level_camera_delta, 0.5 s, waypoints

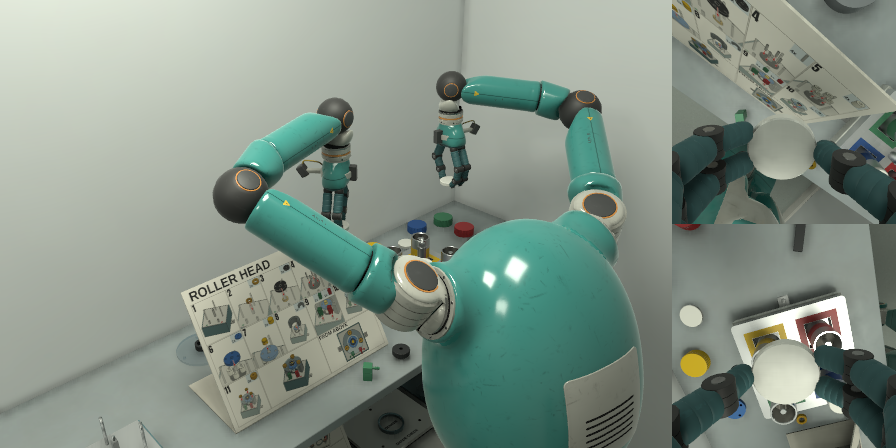R 262 688 1556, 2 100 -1, 47 -2 -88, 40, tips 0 -29 145, 12 28 147, -12 28 146. L -19 651 1258, -1 100 0, 24 0 97, 39, tips 0 28 145, 12 -28 146, -12 -28 146. Base. Camera 979, -2 46 89, 100 4 0

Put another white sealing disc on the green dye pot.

R583564446499538499485t500512497i500493499m500491498 L578551577500511500484t500489497i500508498m500508498 B500500500
